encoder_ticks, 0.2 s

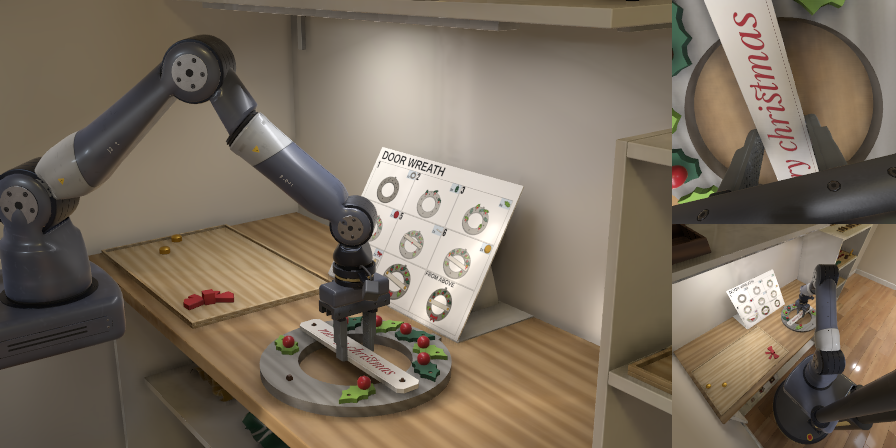R joints 42 60 71 0 50 -133, 459 -356 838, -1 0 -100, -100 -2 1, 43. Torso joints 538. Base. Camera -244 -1414 1460, 51 80 -30, 84 -54 -3
2523,2728,2853,2048,2616,539,43,538,0,0,2048

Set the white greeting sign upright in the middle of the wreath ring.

2524,2734,2851,2048,2611,538,31,538,0,0,2048
